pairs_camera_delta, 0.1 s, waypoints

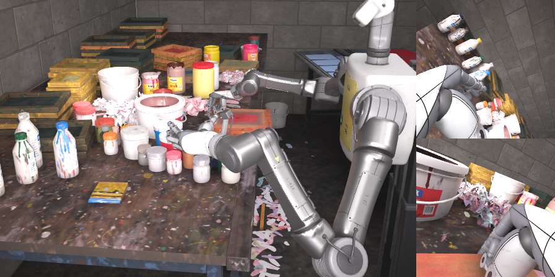R 10 -106 2202, -39 87 30, -78 -49 40, 0, tips 23 48 87, 18 54 135, 7 47 81, -11 43 71. L -41 -46 1317, -3 -47 88, 96 -27 -11, 104, tips 9 10 133, 25 -112 135, 7 -113 135, -11 -113 131. Camera 761, -1 -93 -37

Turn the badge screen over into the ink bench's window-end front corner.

R: position x=+29 y=+0 z=+0 rotation rx=-1.2 ry=+0.0 rz=+0.4 thumb thumb_x=+1 thumb_y=+1 thumb_z=+1 index index_x=+1 index_y=-6 index_z=-2 middle middle_x=+0 middle_y=-1 middle_z=+0 ring ring_x=-1 ring_y=+0 ring_z=+1 | L: position x=-1 y=+0 z=+0 rotation rx=+0.1 ry=+0.0 rz=+0.0
